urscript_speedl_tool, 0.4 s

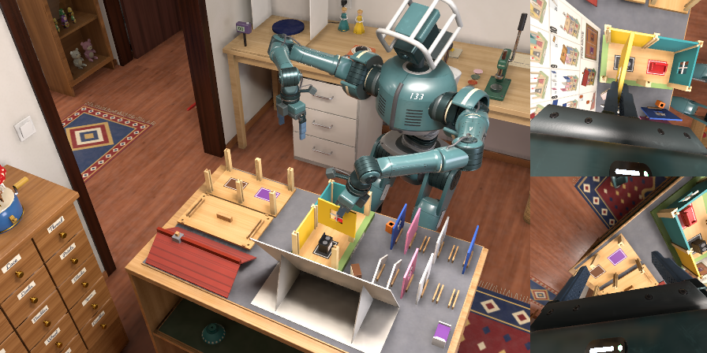R 22 1122 1573, 0 100 0, 59 0 -81, 110. L 158 1153 1173, -28 94 20, 58 -1 82, 5. Base. Camera 1419, -4 65 76, 100 6 0

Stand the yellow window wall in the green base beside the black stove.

speedl(in_tool([0.000, 0.000, 0.000, 0.00, 0.00, 0.00]), a=5) # right
rq_move(0) # right
speedl(in_tool([0.098, -0.088, 0.072, 0.07, 0.00, -0.18]), a=5) # left
rq_move(255) # left
set_base([0.000, 0.000, 0.000])
